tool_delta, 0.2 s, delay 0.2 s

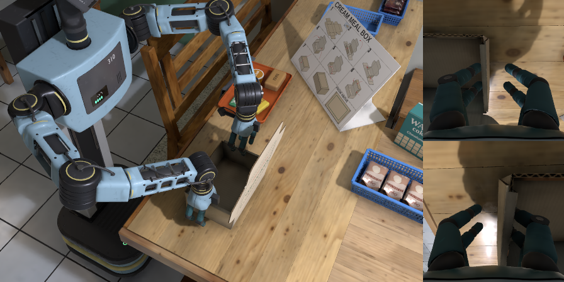R -19 1105 664, 0 100 0, 49 0 87, 35, tips 19 -27 131, 19 24 130, -19 24 130, -19 -28 131. L 108 1055 890, -1 100 0, 49 0 87, 37, tips 19 26 131, 19 -26 132, -19 -27 131, -19 26 131. Base. Camera 1139, 1 76 65, 100 -1 0

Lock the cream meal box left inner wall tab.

R504513499500500500481t500500500i500492499m500493499r500500500 L508509476499500500483t500500500i500508498m500510498r500500500 B500500500
